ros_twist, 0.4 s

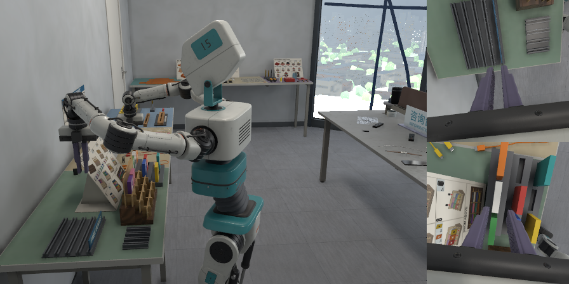R 621 -247 215, 7 -14 -99, -91 -42 0, 34. L 451 370 322, 1 -1 -100, -91 -42 -1, 14. Base. Camera -471 1466 864, 33 -89 -31, -94 -34 0

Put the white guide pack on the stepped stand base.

right_twist: {linear: {x: 0.033, y: -0.048, z: -0.061}, angular: {x: -0.03, y: 0.01, z: 0.00}}
right_gripper: {position: 0.034}
left_twist: {linear: {x: 0.000, y: 0.000, z: 0.000}, angular: {x: 0.00, y: 0.00, z: 0.00}}
left_gripper: {position: 0.014}
cmd_vel: {linear: {x: 0.000, y: 0.000}, angular: {z: 0.000}}
